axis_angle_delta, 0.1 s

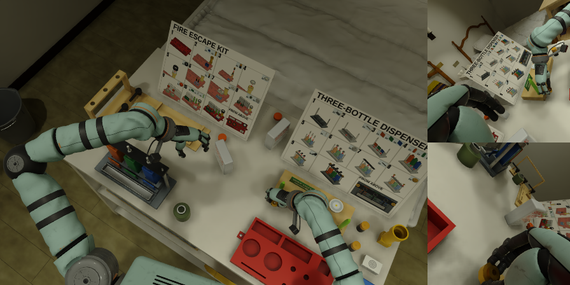R 580 -37 51, 9 1 -100, 12 99 2, 17, tips 12 22 105, 21 53 106, 5 52 105. L 497 217 304, -2 -16 -99, -79 61 -8, 50, tips 13 -8 105, 20 -71 106, 5 -71 106. Base. Camera 168 -58 1192, 38 24 -89, 54 -84 0

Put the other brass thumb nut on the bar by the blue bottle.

right position: -0.3 0.5 2.6; rotation: 0.00 -0.96 0.27 13.2; gripper: 0.2; thumb: 0.3 2.3 -0.7; index: -0.3 -1.3 -0.5; middle: 0.0 -0.9 -0.4
left position: 1.7 -5.2 2.8; rotation: -0.17 0.67 0.72 15.9; gripper: 5.3; thumb: 0.0 0.1 0.0; index: 0.0 -0.1 0.0; middle: 0.0 -0.1 0.0
base: 0.0 0.0 0.0
